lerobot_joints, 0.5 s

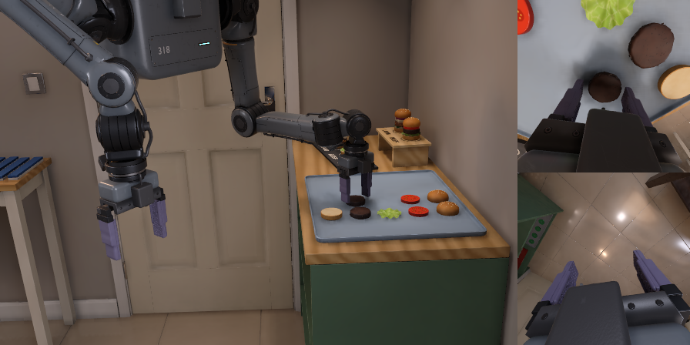R joints -46 123 10 122 -44 0 138, 353 -401 1045, 0 0 -100, 0 -100 0, 94. L joints -6 6 0 103 46 -99 -63, 374 332 891, 0 0 -100, -32 -95 0, 66. Torso joints 583. Base. Camera 1095 -907 1460, -62 71 -33, 76 64 -6
{"right_j1.pos": -46.0, "right_j2.pos": 123.1, "right_j3.pos": 9.7, "right_j4.pos": 121.6, "right_j5.pos": -44.1, "right_j6.pos": 0.2, "right_j7.pos": 138.3, "right_grip.pos": 100, "left_j1.pos": -6.3, "left_j2.pos": 6.1, "left_j3.pos": -0.1, "left_j4.pos": 102.5, "left_j5.pos": 45.8, "left_j6.pos": -98.8, "left_j7.pos": -63.4, "left_grip.pos": 70, "t1.pos": 583.5, "forward.pos": 0.0, "left.pos": 0.0, "turn_left.pos": 0.0}

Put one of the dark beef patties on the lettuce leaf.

{"right_j1.pos": -46.0, "right_j2.pos": 123.1, "right_j3.pos": 9.7, "right_j4.pos": 121.6, "right_j5.pos": -44.1, "right_j6.pos": 0.2, "right_j7.pos": 138.3, "right_grip.pos": 100, "left_j1.pos": -6.4, "left_j2.pos": 4.3, "left_j3.pos": 1.1, "left_j4.pos": 100.7, "left_j5.pos": 45.4, "left_j6.pos": -95.9, "left_j7.pos": -64.5, "left_grip.pos": 62, "t1.pos": 583.5, "forward.pos": 0.0, "left.pos": 0.0, "turn_left.pos": 0.0}
